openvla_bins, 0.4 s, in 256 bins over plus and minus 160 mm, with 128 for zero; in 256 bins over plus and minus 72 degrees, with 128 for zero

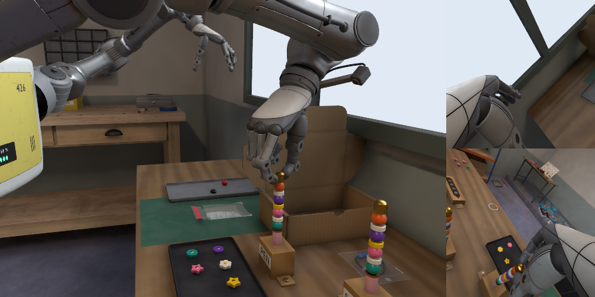R 88 48 512, -1 97 24, -72 16 -67, 7, tips 17 34 122, 18 68 124, 7 47 79, -11 43 71. L -33 -277 1104, -1 97 23, -100 0 -2, 104, tips 9 10 133, 25 -112 135, 6 -113 135, -11 -113 131. Camera 323, 0 -97 -23

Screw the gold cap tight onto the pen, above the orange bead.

127 128 127 129 50 109 18 128 128 128 128 128 128 128 128 128 128 128 128 128 128 128 128 128 128 255 128 128 128 128 128 128 128 128 128 128 128 128
